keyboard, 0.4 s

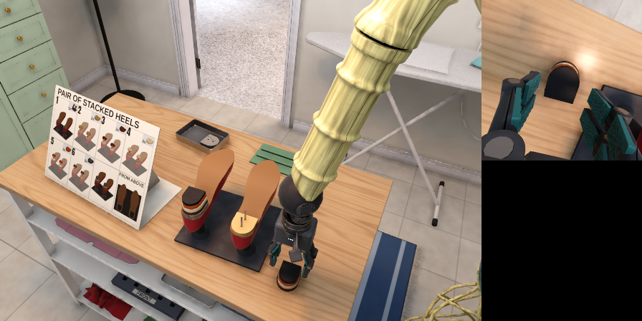R 111 759 491, 0 100 1, -92 0 40, 66. Base. Camera 1693, -1 67 74, 100 1 0

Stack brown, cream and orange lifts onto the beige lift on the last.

> f5
